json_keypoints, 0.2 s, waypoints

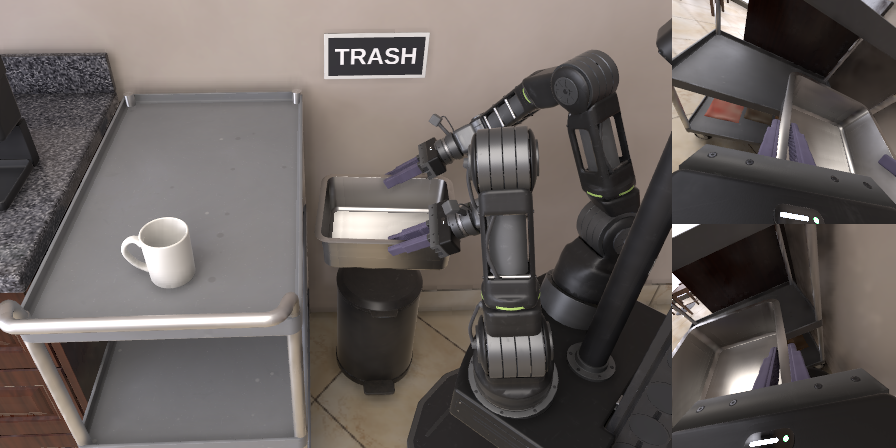R 578 -136 707, 61 57 -55, 62 -77 -11, 17. L 417 47 706, 72 43 -55, 62 -76 22, 17. Camera -141 852 1573, 52 -57 -64, -74 -68 0
{"right": {"points": [505.0, -204.7, 772.8, 566.7, -122.2, 708.6, 589.7, -150.7, 704.6]}, "left": {"points": [330.5, -3.7, 771.9, 428.1, 33.5, 709.9, 405.4, 61.3, 701.8]}}

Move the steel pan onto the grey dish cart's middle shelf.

{"right": {"points": [504.9, -205.0, 753.7, 571.4, -128.5, 688.8, 583.9, -143.9, 686.6]}, "left": {"points": [329.7, -3.8, 752.6, 422.3, 40.1, 689.4, 410.0, 55.2, 685.0]}}
